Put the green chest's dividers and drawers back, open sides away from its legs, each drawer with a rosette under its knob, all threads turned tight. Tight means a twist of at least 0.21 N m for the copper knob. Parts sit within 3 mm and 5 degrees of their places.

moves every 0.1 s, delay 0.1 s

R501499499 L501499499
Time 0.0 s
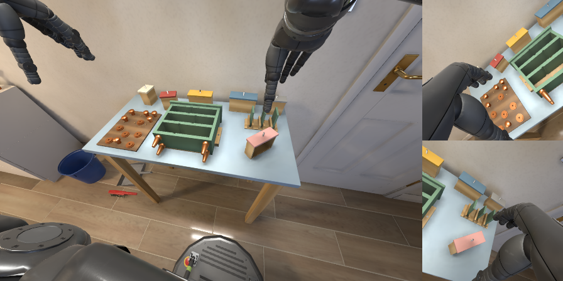C549 R532542322500600500530500595096t515488623i521606624m504606625r487607622l472604602e597511270 L424527328500600500470500405096t515512623i521394624m504394625r487393622l472396602e374524258 E518542

B502503501
B506512504
B512524508
B518536511
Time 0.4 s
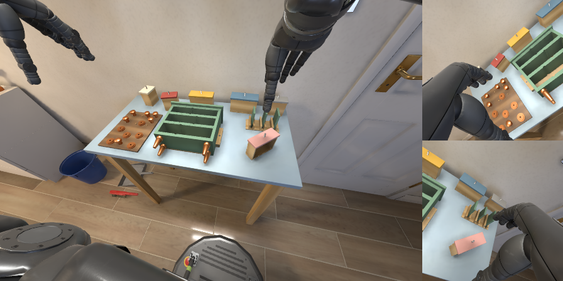C549 R532541322500600500530500595096t515488623i521606624m504606625r487607622l472604602e596511270 L424526328500600500470500405096t515512623i521394624m504394625r487393622l472396602e373524259 E518542

B524545514
B528552517
B529556518
B530558518
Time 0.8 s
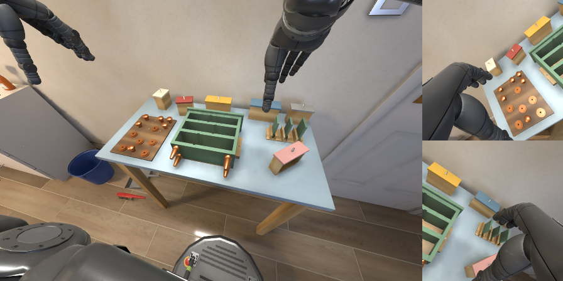C549 R532542322500600500530500595096t515488623i521606624m504606625r487607622l472604602e599511267 L424527328500600500470500405096t515512623i521394624m504394625r487393622l472396602e376524257 E518542

B529556518
B526552517
B523546515
B519537512
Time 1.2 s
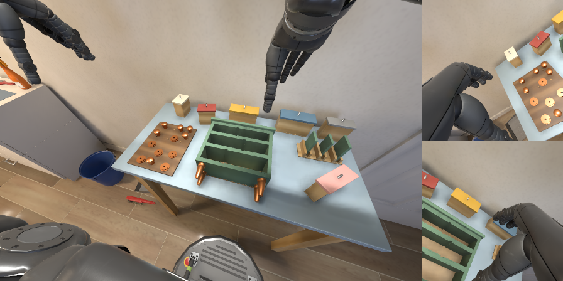C549 R532542322500600500530500595096t515488623i521606624m504606625r487607622l472604602e600511267 L424527328500600500470500405096t515512623i521394624m504394625r487393622l472396602e377524256 E518542

B514526508
B508515504
hold
hold
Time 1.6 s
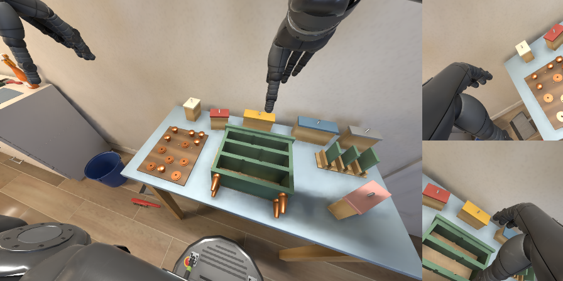C550 R533542322500600500530500595096t515488623i521606624m504606625r487607622l472604602e599511268 L425527327500600500470500405096t515512623i521394624m504394625r487393622l472396602e375523257 E518542

hold
hold
hold
hold
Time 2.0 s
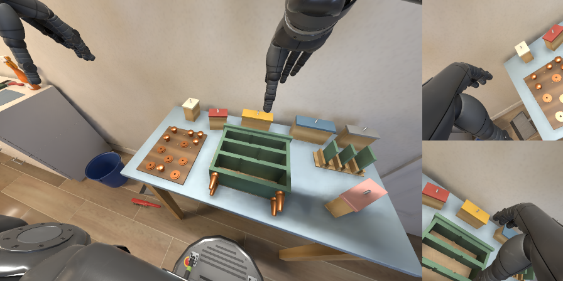C549 R532542322500600500530500595096t515488623i521606624m504606625r487607622l472604602e597511270 L424527328500600500470500405096t515512623i521394624m504394625r487393622l472396602e374524259 E518542

hold
hold
hold
hold
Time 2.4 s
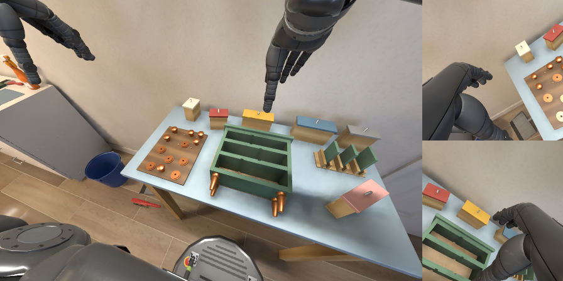C549 R532542322500600500530500595096t515488623i521606624m504606625r487607622l472604602e597511270 L424527328500600500470500405096t515512623i521394624m504394625r487393622l472396602e374524258 E518542

E498500
E482503
E456508
E433512
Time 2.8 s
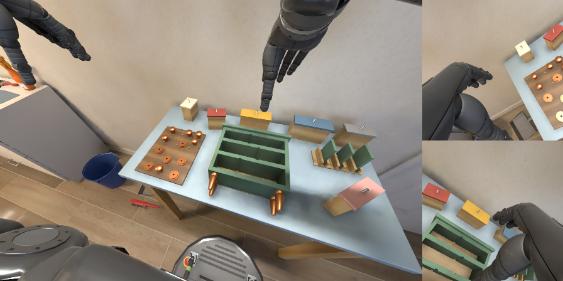C550 R529541323500600500527500596096t515488623i521606624m504606625r487607622l472604602e596511273 L421527325500600500473500404096t515512623i521394624m504394625r487393622l472396602e373524254 E516543

E429513
E448510
hold
hold
